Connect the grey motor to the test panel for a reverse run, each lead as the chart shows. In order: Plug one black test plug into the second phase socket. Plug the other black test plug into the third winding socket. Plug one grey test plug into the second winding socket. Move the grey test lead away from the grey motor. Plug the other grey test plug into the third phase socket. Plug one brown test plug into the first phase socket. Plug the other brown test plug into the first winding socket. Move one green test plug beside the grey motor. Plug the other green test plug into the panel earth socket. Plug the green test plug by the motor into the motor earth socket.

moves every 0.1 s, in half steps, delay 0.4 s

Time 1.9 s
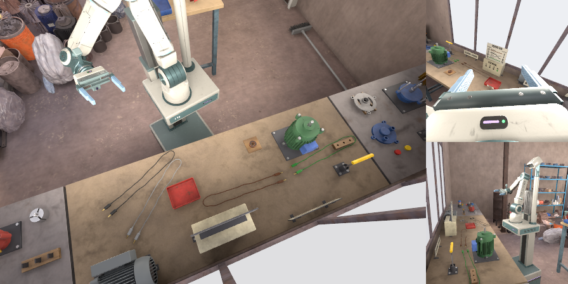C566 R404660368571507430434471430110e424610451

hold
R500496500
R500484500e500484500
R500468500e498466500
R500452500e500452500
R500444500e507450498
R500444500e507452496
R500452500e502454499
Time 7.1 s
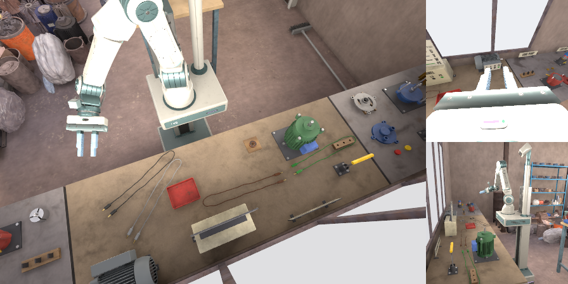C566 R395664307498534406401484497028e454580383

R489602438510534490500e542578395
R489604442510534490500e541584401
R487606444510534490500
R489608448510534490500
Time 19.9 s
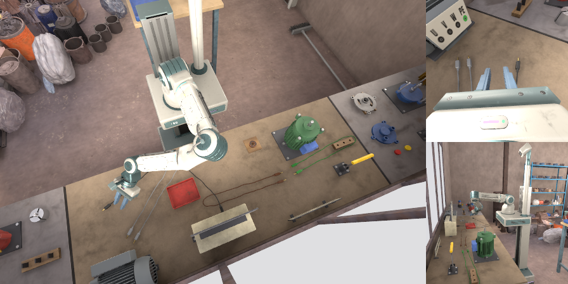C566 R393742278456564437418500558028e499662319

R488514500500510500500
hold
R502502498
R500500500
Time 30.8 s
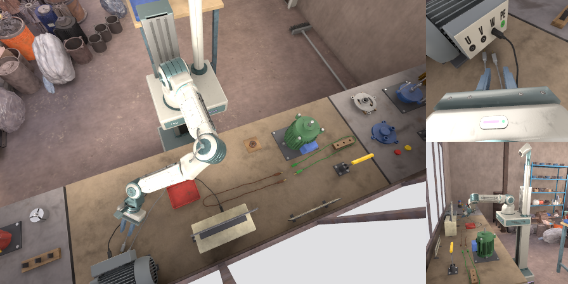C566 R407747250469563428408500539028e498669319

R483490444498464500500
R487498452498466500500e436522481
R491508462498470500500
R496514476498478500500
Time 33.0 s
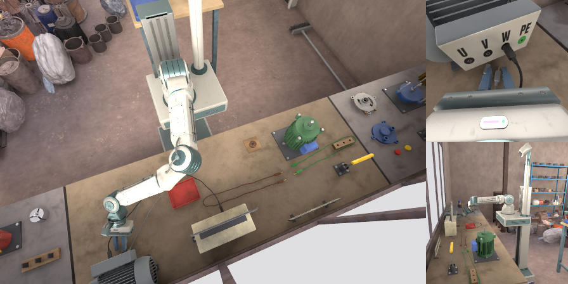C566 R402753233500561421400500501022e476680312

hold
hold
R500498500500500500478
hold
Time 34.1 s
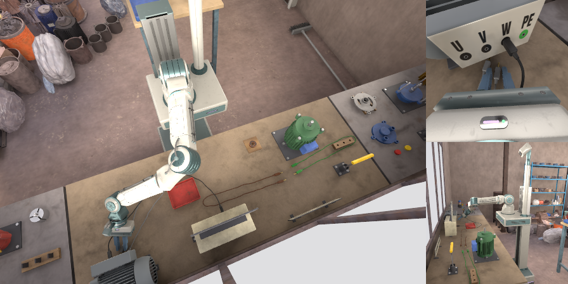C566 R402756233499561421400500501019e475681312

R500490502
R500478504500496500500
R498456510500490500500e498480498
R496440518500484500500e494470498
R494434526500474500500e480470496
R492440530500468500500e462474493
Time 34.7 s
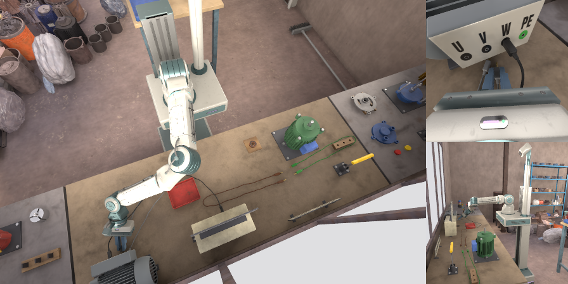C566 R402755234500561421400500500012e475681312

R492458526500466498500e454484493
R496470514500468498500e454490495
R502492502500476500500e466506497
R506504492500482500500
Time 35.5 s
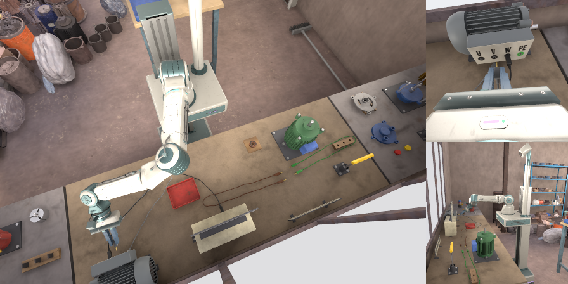C566 R400739240525561425405500468012e466674311

hold
R498500500
hold
hold
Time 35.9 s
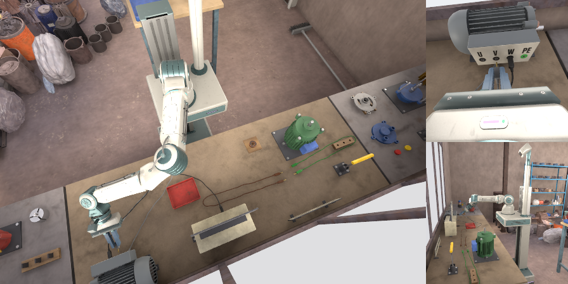C566 R401740238528561426406500465012e464675311

hold
R502500498
R504500496
R504500494
R504500492
R504500490
R506500486
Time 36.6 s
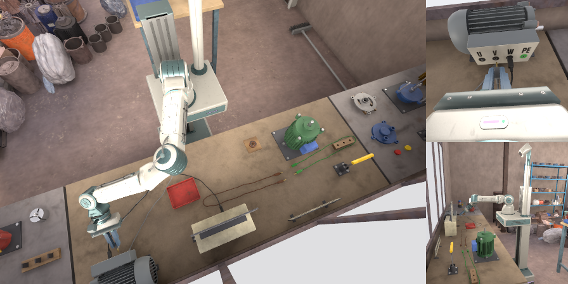C566 R401740238528561426406500465012e463675311

R506498484
R506498480
R508500478e500506500
R508500474e506508502
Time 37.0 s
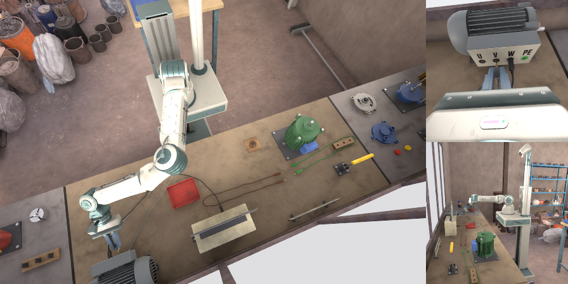C566 R402740236528561426406500465012e463675311

R510500474
R510500472
R510500474
hold
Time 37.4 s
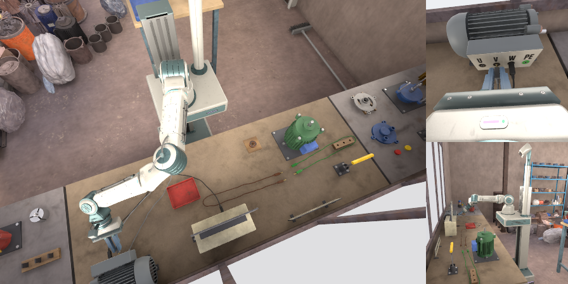C566 R403740234528561426407500464012e463675311

hold
R506500486
R504500492
R502500496
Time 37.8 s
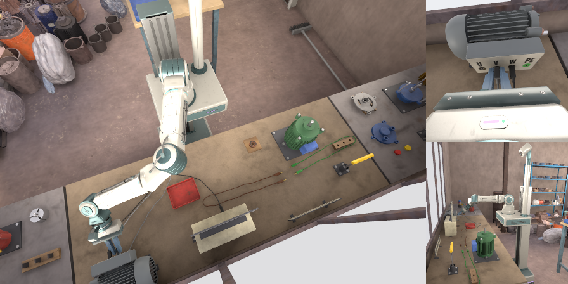C566 R404740232528562427407501464012e463676311

R500500502
R500500502
R498500502
hold
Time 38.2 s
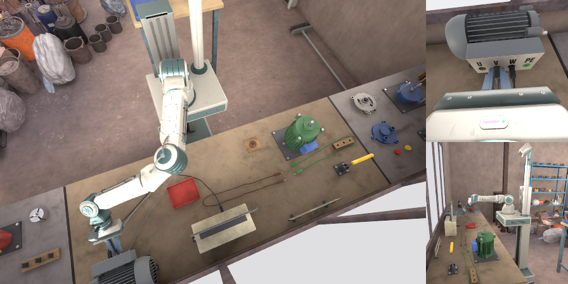C566 R404740232528562426406500465012e464675311

hold
R500500502500500500500
R500500502500500500516
hold
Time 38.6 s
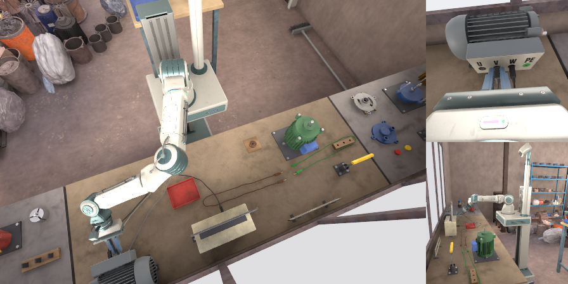C566 R404740232528561426406500465012e464675311

hold
hold
R500498500
R498492504500502500500
R496486512500506500500
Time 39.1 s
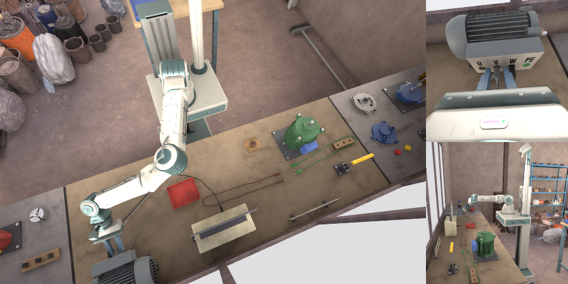C566 R404740232528561426406500465028e464675311

R494478518500514500500e532486502
R494478522500522500500
R502484518502530500500
R510494516502534500500
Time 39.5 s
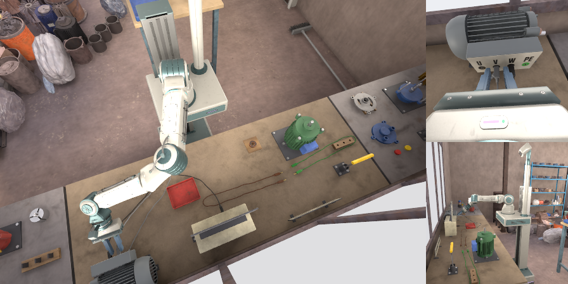C566 R403739233527561425406500466028e464675311

R518506514502536500500e576492513
R522514516500538502500e580494517
R528518518500538502500e582494521
R534520523500538500500e582492525
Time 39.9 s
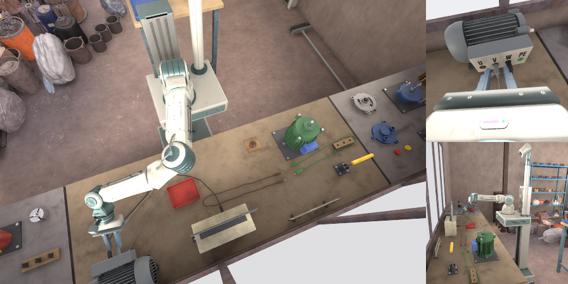C566 R403736237515561422402500482028e471671311

R536520525502538500500e578496527
R536524525502538500500e574498529
R530528520502536500500e562502527
R524532514500532500500
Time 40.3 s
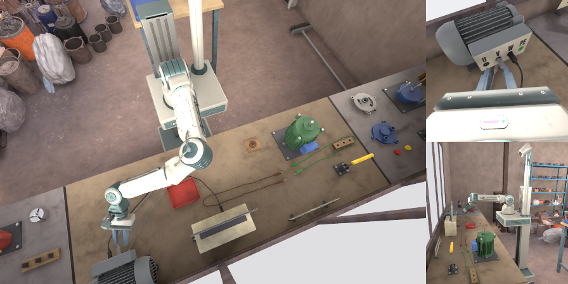C566 R408738240494561421400500508028e486669314

R512528506500524500500
R504520500500514500500
R498510498
R500504500500502500500
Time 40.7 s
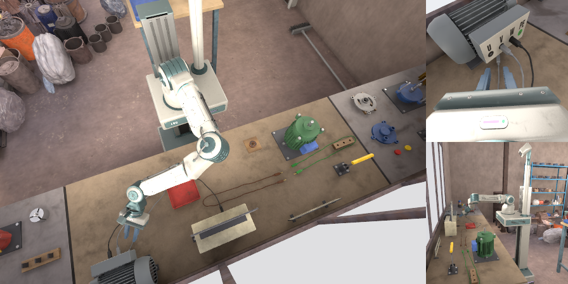C566 R414744245475562426405500533028e501668320

hold
hold
hold
R496506496
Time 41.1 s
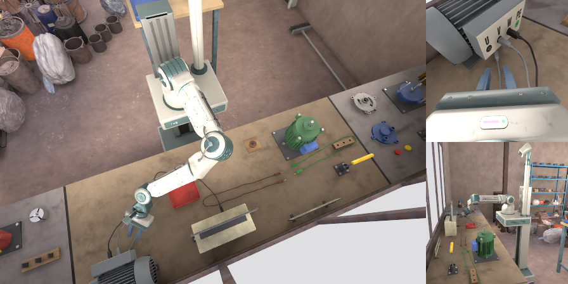C566 R415747245468562428409500541028e505670322

R494516494
R490528492
R488536490
R488536492
R494532494
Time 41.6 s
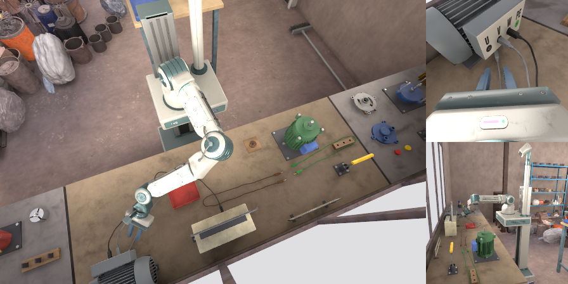C566 R415747245468562428409500541028e505670322

R498520496
R500512500e502518502
R500504500
R500502500
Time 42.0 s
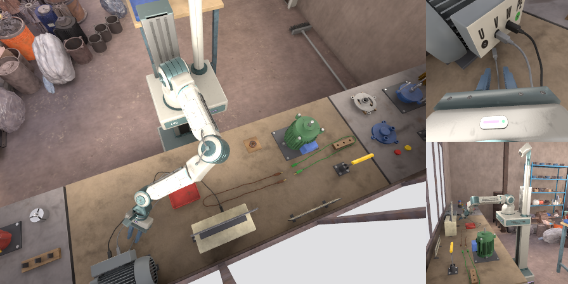C566 R413754243468562429409500541028e502675320

hold
hold
R500498500500500500472
hold
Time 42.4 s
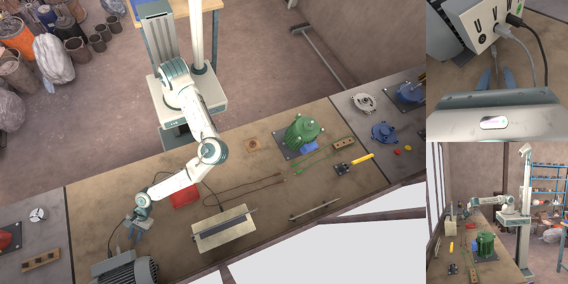C566 R413757243468562429409500541028e501679320

hold
hold
hold
hold
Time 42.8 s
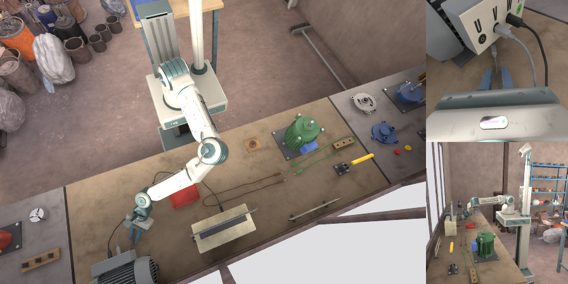C566 R413757242468562429409500541005e501679320

R502500506
R506498514
R512496526
R517494538
R521496550
R525498554
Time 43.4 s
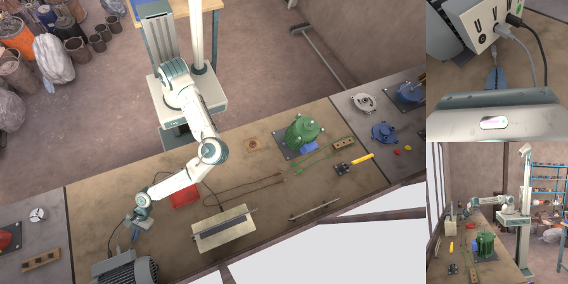C566 R413757243468562429409500541002e501679320

R523498554
R521498548e538508525
R515500536e530512520
R510500522e520512514
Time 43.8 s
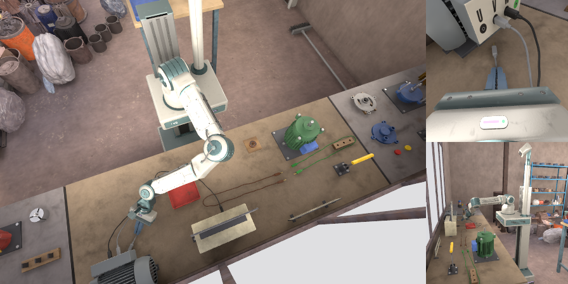C566 R417756251468562429409500541002e507678323

R504500510e508506506
hold
hold
hold
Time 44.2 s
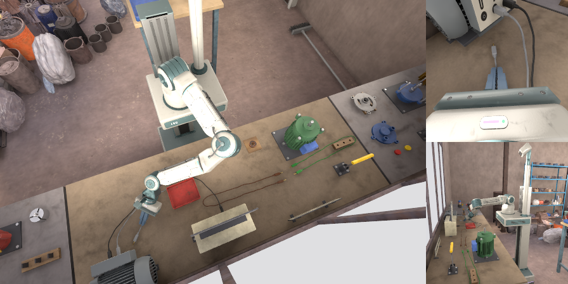C566 R421756260468562429409500541002e514679328

R500500500500500500526
hold
hold
hold
R500498498
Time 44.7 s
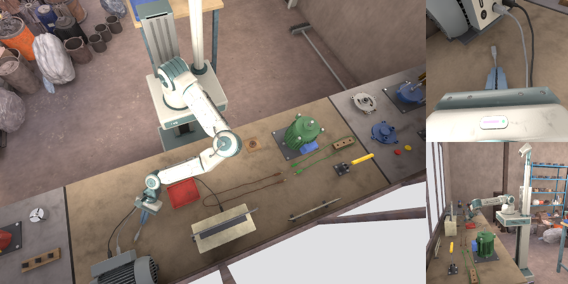C566 R421756261468562429409500541002e515680328

R498494494
R494488486
R486482468500498500500
R481478452500496500500
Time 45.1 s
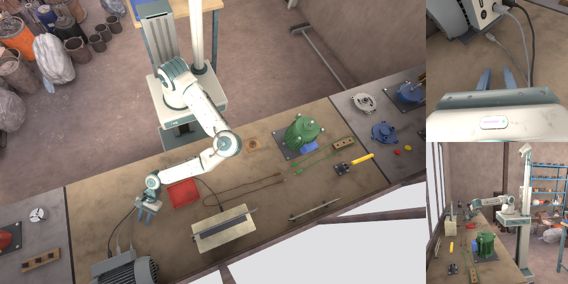C566 R421756261468562429409500541028e515680329

R477478442500494500500
R479480440500492500500e460486475
R483486452e468494482
R488492470500496500500e480498486
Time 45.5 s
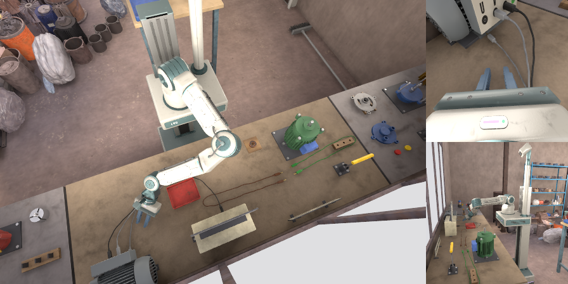C566 R420754258468562428409500541028e513678327

R496494486500498500500e488498494
hold
hold
hold
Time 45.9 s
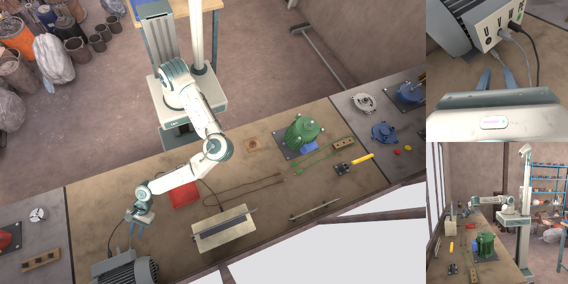C566 R415750246471562427407500537028e505675322

R500500500
hold
hold
R498502494498498500500
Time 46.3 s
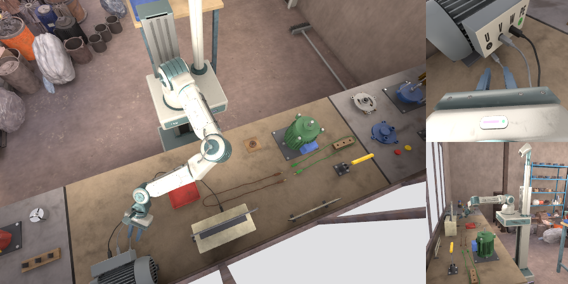C566 R415749245472562427407500536028e504675321

R494504486496498502500
R490508472494496504500
R487512464492496504500
R487512460490496502500
R487514464492496502500
R490512472
R492514480
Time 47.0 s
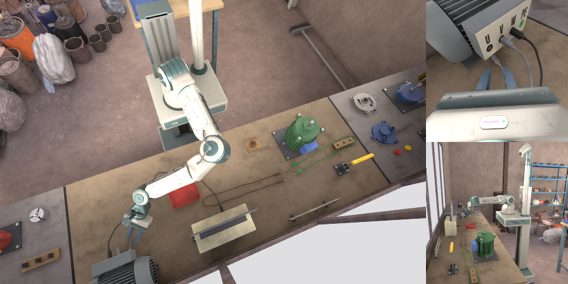C566 R414750242472560425406500535028e503677321

R494512482
R494512484
R494512484e492516500
R494512484e492516500
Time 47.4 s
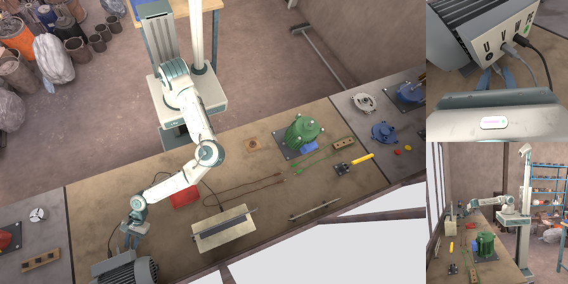C566 R411753235473556422405500532028e498683319

R494514482e486512496
R494516480
hold
hold
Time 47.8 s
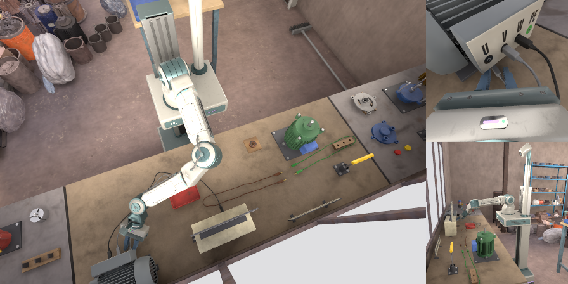C566 R411755232474556421405500532028e496685318

R494514484
R496512488
R498508492
R498504498
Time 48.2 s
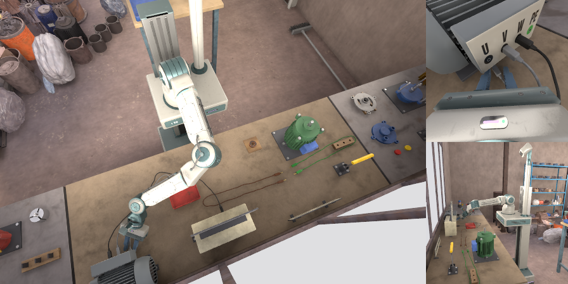C566 R411755232475555420405501530028e495686318

R498502500
R500500502
hold
R502498500
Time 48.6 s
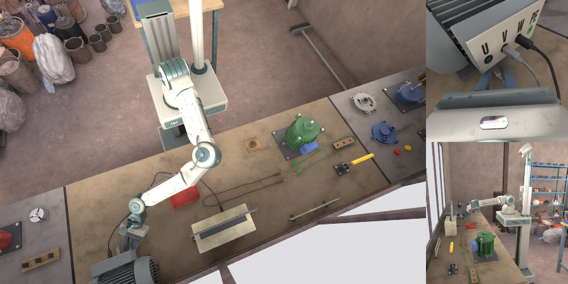C566 R411755232475555420405501531028e495686318

hold
hold
hold
R500502500
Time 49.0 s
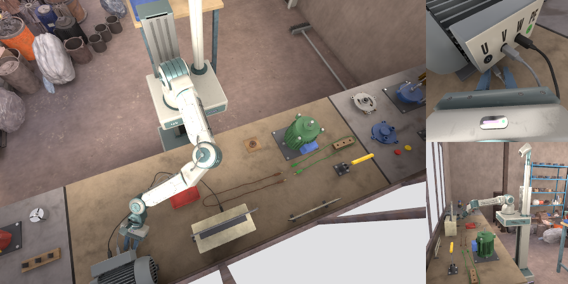C566 R410755232474556421405500532028e496685318

R500504500
R498508498
R498508496
R496508492
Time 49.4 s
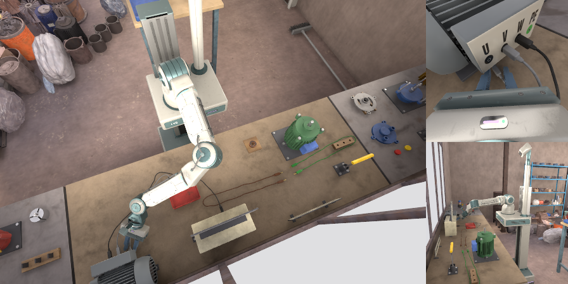C566 R411755232473556422405500532028e496685319

R496506492
R494504494
hold
hold
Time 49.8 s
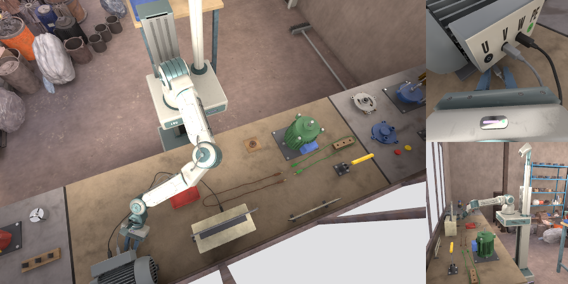C566 R411756232473556422405500532028e496686319

R500500500
hold
hold
R500500500500500500472
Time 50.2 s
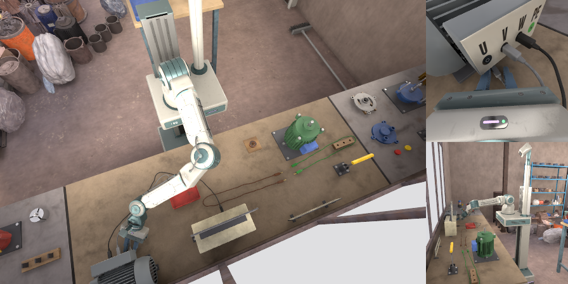C566 R410757230473556422405500532028e494686318

hold
hold
hold
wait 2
R502498504
